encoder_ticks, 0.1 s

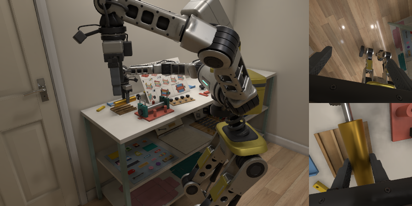R joints 74 59 -71 59 -100 91 143, 504 -493 76, 0 0 -100, -59 81 0, 36. L joints -33 146 50 59 130 -111 16, 458 316 442, 0 0 -100, 0 -100 0, 110. Torso joints 373. Base. Camera 398 914 622, -6 -92 -38, -100 8 -5
2891,2715,1243,2718,910,3078,3675,36,1673,3713,2613,2718,3526,782,2230,110,373,0,0,2048

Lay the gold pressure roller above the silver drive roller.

2963,2720,1256,2728,903,3164,3664,23,1674,3712,2612,2720,3525,783,2231,110,373,0,0,2048
